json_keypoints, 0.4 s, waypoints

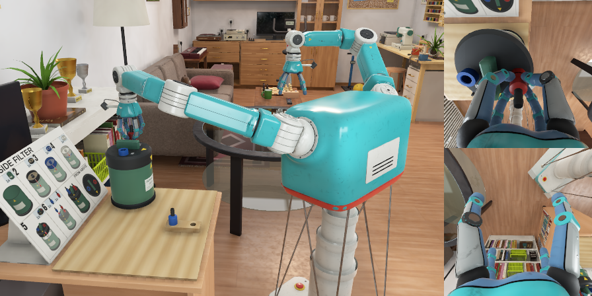R 428 -208 320, 0 0 -100, 0 100 0, 126, tips 0 -73 123, 72 0 123, 0 72 123, -72 0 123. L 556 503 238, 0 0 -100, 100 -2 0, 20, tips 0 16 122, 15 0 122, 0 -18 122, -18 0 122. Base. Camera -588 1041 685, 71 -59 -38, -64 -77 0
{"right": {"points": [427.9, -208.0, 439.7, 427.6, -281.0, 319.7, 427.6, -134.9, 319.7], "thumb": [0.0, -72.6, 123.2], "index": [72.4, 0.0, 123.3], "middle": [0.0, 72.4, 123.3], "ring": [-72.4, 0.0, 123.3]}, "left": {"points": [555.2, 503.1, 357.8, 575.9, 502.5, 237.9, 535.6, 503.4, 237.7], "thumb": [0.0, 16.0, 121.7], "index": [15.4, 0.0, 122.2], "middle": [0.0, -17.6, 121.8], "ring": [-18.3, 0.0, 121.6]}, "base": [0.0, 0.0, 0.000]}

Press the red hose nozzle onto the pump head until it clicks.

{"right": {"points": [427.6, -208.1, 439.6, 427.5, -281.1, 319.6, 427.5, -135.0, 319.7], "middle": [0.0, 72.3, 123.3]}, "left": {"points": [554.9, 502.9, 358.9, 578.3, 502.1, 239.1, 532.7, 503.1, 238.8], "thumb": [0.0, 19.6, 121.7], "index": [18.3, 0.0, 122.2], "middle": [0.0, -20.9, 122.0], "ring": [-21.2, 0.0, 121.7]}}
